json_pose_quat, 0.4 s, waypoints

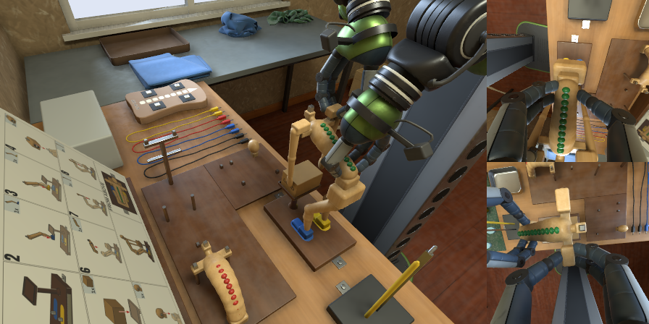R 336 52 286, 19 4 -98, 13 -99 -2, 13, tips 0 -15 143, 12 15 145, -12 15 145. L 367 144 231, -7 -15 -99, 99 10 -9, 27, tips 0 21 143, 12 -21 145, -12 -25 146. Base. Camera 669 382 558, -30 -66 -69, -92 40 2
{"right": {"position": [0.336, 0.052, 0.286], "rotation": [0.015, -0.993, -0.063, -0.097], "gripper": 0.013, "thumb": [0.000, -0.015, 0.143], "index": [0.012, 0.015, 0.145], "middle": [-0.012, 0.015, 0.145]}, "left": {"position": [0.367, 0.144, 0.231], "rotation": [0.023, 0.664, 0.743, -0.082], "gripper": 0.027, "thumb": [0.000, 0.021, 0.143], "index": [0.012, -0.021, 0.145], "middle": [-0.012, -0.025, 0.146]}, "base": [0.000, 0.000, 0.000]}

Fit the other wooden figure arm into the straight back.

{"right": {"position": [0.337, 0.053, 0.291], "gripper": 0.000, "thumb": [0.000, 0.008, 0.132], "index": [0.012, -0.006, 0.136], "middle": [-0.012, -0.007, 0.135]}, "left": {"position": [0.367, 0.143, 0.226], "rotation": [0.023, 0.661, 0.745, -0.083], "gripper": 0.012, "thumb": [0.000, -0.004, 0.132], "index": [0.012, -0.002, 0.138], "middle": [-0.012, 0.001, 0.136]}, "base": [0.001, 0.000, 0.001]}
